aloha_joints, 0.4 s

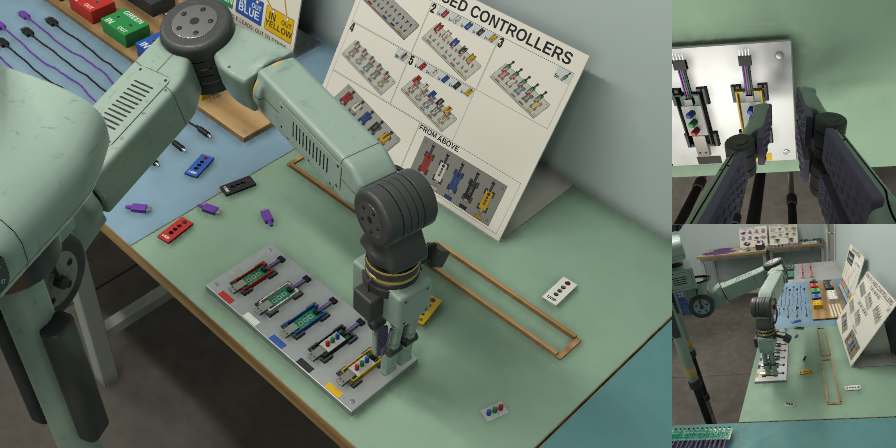R joints 4 105 88 119 76 85 -95, 407 -380 64, 0 0 -100, -46 -89 0, 18. Torso joints 605. Base. Camera -309 -611 1006, 66 28 -69, 39 -92 0
[0.066, 1.826, 1.536, 2.077, 1.329, 1.475, -1.654, 0.15, 0.605, 0.000, 0.000, 0.000]

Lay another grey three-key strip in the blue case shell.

[0.323, 1.792, 1.599, 1.738, 1.354, 1.505, -1.403, 0.15, 0.605, 0.000, 0.000, 0.000]
